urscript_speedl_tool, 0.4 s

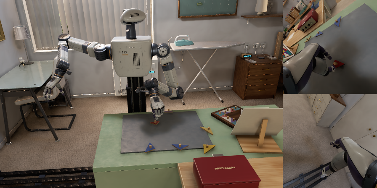R -619 663 1454, 0 100 0, -67 0 -74, 96, tips 15 -12 123, 21 106 124, 4 106 125, -13 107 122, -28 104 102. L 58 778 1321, 0 100 -1, -30 1 96, 13, tips 15 -27 124, 15 -66 126, 6 -44 74, -10 -40 66, -21 -39 59. Base. Camera 1684, -2 42 91, 100 4 0

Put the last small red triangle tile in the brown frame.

speedl(in_tool([0.000, 0.000, 0.000, 0.00, 0.00, 0.00]), a=5) # right
rq_move(0) # right
set_thumb([0.000, 0.000, 0.000]) # right
set_index([0.000, 0.000, 0.000]) # right
set_middle([0.000, 0.000, 0.000]) # right
set_ring([0.000, 0.000, 0.000]) # right
set_little([0.000, 0.000, 0.000]) # right
speedl(in_tool([0.005, -0.002, 0.043, -0.02, 0.01, 0.00]), a=5) # left
rq_move(234) # left
set_thumb([0.003, -0.007, -0.002]) # left
set_index([0.003, 0.011, -0.003]) # left
set_middle([0.000, 0.000, -0.005]) # left
set_ring([0.000, 0.000, -0.005]) # left
set_little([-0.001, 0.000, -0.002]) # left
set_base([0.000, 0.000, 0.000])
